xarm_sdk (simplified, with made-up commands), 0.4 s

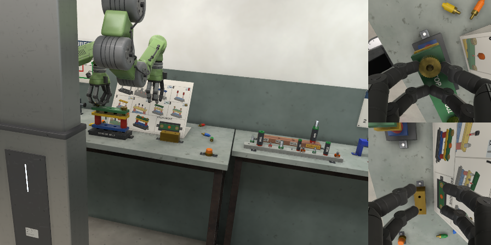R 454 -198 187, 0 0 -100, 100 -2 0, 36, tips 19 -26 146, 18 26 146, -18 25 146, -18 -25 146. L 374 49 153, 0 0 -100, 92 -39 0, 24, tips 18 20 146, 18 -20 146, -18 -6 141, -18 6 142. Base. Camera -844 -605 499, 94 18 -30, 22 -97 7
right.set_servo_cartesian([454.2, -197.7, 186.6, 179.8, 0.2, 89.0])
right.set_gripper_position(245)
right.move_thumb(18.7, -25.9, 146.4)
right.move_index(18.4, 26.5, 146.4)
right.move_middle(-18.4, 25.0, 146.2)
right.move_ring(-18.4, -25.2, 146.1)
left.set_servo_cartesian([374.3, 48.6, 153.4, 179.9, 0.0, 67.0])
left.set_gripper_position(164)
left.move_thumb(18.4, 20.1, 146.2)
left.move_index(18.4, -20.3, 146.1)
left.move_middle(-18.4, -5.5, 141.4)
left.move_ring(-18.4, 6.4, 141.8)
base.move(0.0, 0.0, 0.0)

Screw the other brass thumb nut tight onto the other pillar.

right.set_servo_cartesian([453.9, -197.5, 186.8, 179.7, 0.3, 89.0])
right.move_thumb(18.8, -25.9, 146.4)
right.move_index(18.4, 27.0, 146.2)
right.move_middle(-18.4, 25.3, 146.3)
right.move_ring(-18.4, -25.5, 146.2)
left.set_servo_cartesian([364.0, 61.9, 154.0, 179.9, 0.1, 13.3])
left.set_gripper_position(67)
left.move_thumb(18.4, 4.4, 140.1)
left.move_index(18.4, 1.0, 137.9)
left.move_middle(-18.4, 1.1, 138.5)
left.move_ring(-18.4, -0.7, 138.8)
base.move(0.1, 0.0, 0.0)
